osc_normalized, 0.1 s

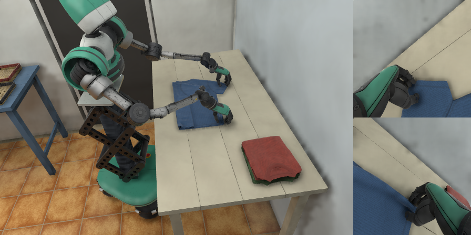R 626 -109 816, 1 0 -100, 99 15 1, 29, tips 15 25 125, 21 69 125, 4 69 125, -13 68 122, -28 71 109. L 666 237 816, 3 1 -100, -99 -13 -3, 25, tips 15 -26 124, 21 -67 125, 4 -66 126, -13 -65 122, -28 -68 109. Base. Camera 530 -1162 1751, -11 76 -65, 99 5 -11

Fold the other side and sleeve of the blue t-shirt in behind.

[-0.004, 0.000, 0.000, 0.000, 0.000, 0.000, 0.56, 0.000, 0.010, -0.003, 0.000, -0.007, 0.000, 0.000, -0.008, 0.000, 0.000, -0.011, 0.000, 0.003, -0.008, 0.000, 0.000, 0.000, 0.000, 0.000, 0.000, 0.000, 0.64, 0.000, 0.000, 0.000, 0.000, 0.011, 0.000, 0.000, 0.012, 0.000, 0.000, 0.011, 0.000, 0.000, 0.009, 0.000, 0.000, 0.000, 0.000]
